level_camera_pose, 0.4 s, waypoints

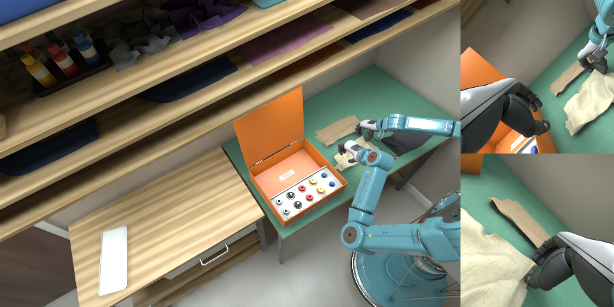R 504 1163 800, 0 100 -1, -50 1 87, 31, tips 15 24 124, 21 70 125, 4 70 125. L 354 1025 608, -7 98 16, 40 18 -90, 31, tips 15 -24 125, 21 -70 125, 4 -70 125. Base. Camera 1178, -13 83 55, 99 16 0
R626791450500600499450501587031t500500500i500500500m500500500 L588756402493598516540518410031t500500500i500500500m500500500 B500500500

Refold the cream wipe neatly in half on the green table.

R627792449501600499450501587019t500506500i500495500m500493500 L588756402493598516540518410032t500501499
